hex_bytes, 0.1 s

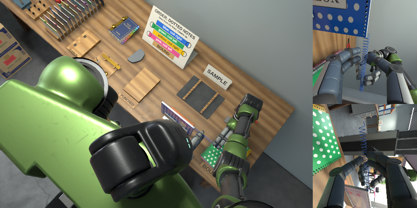R 268 1168 233, -63 28 -72, -21 -96 -18, 8, tips 0 -12 145, 12 13 146, -12 13 146. L 194 1170 280, 66 14 73, 7 -99 12, 16, tips 0 16 145, 12 -17 146, -12 -16 146. Base. Camera 1336, -1 94 35, 100 1 0

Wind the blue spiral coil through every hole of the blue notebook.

800800800800800800FFF800800800800800800800800800800800800800800800EC0800800800800800800800800800800800800
